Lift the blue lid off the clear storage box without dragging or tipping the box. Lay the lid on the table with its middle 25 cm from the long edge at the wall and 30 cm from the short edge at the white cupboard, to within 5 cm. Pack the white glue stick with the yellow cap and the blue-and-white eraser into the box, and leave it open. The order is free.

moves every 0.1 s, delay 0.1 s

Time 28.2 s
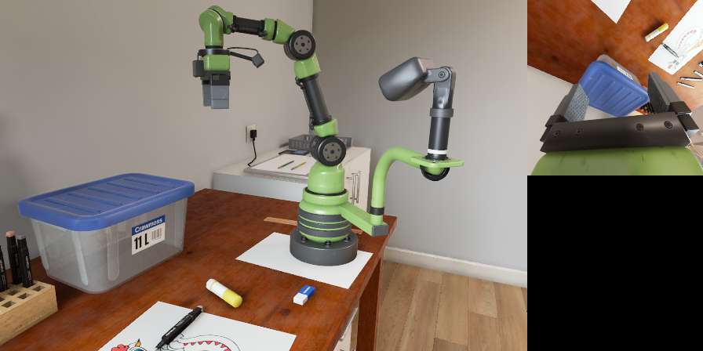C513 R472515483500600500531500405094

hold
R497504499500498500500
R492510497500495500500
R486517494500491499500
R481523492500488499500
R477528491500486499500
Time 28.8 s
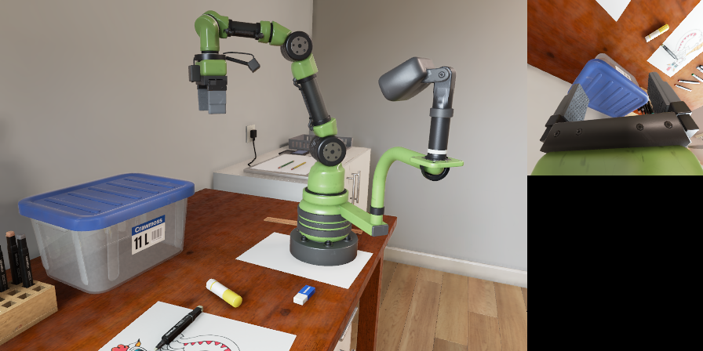C513 R469518482501600500537500407094

R475532490500484500460
R473535490500483500460
R472536489500482500460
R471537488500482500470
R471538488500482500500
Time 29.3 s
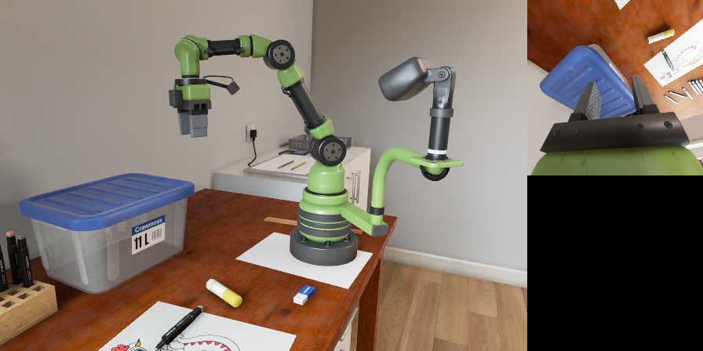C513 R459532478502600500558499419040

R471538488500482501500
R472538489499482501500
R473536489499483501500
R475535490500483501500
R478531491500485501500
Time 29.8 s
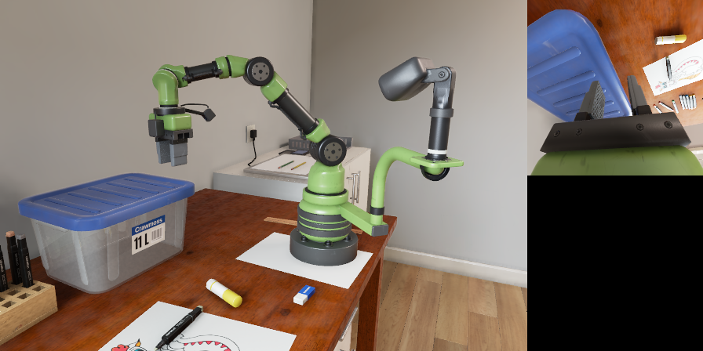C513 R447548473501600500577499436038

R481528492500486501500
R486522494499490501500
R491515497499493501500
R495509498
R498504500
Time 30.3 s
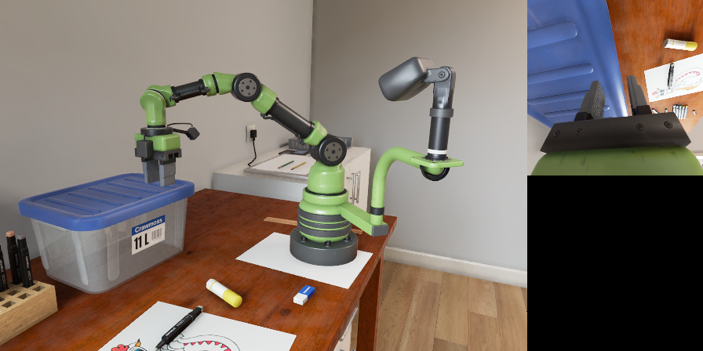C513 R441558471500600500586500449038

hold
hold
R500501500
R500505500
R500511500
R500516500
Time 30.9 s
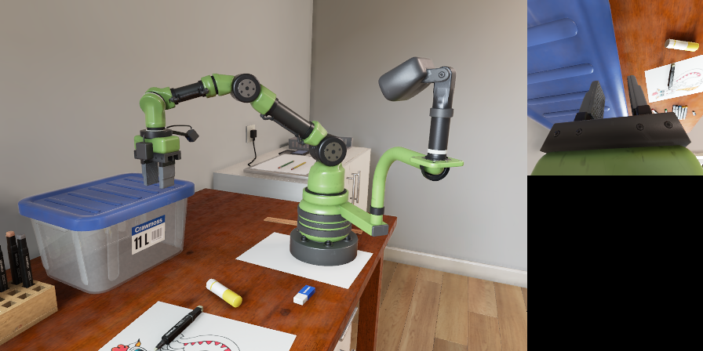C513 R440559470500600500586500450038

R500518500
R500516500
R500512500
R500507500
R500504500
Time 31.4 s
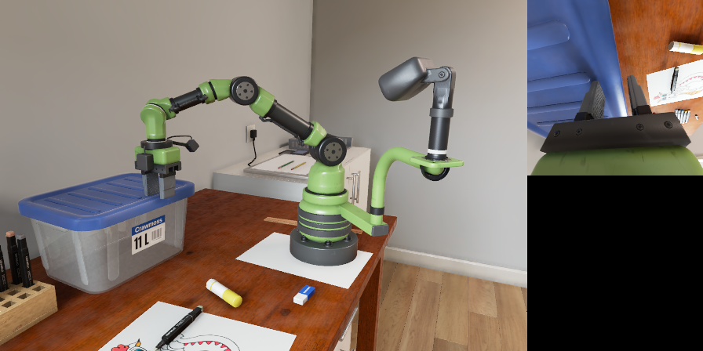C513 R440565471500600500587500450038

hold
hold
hold
R500502500500500500462
hold
R500502500
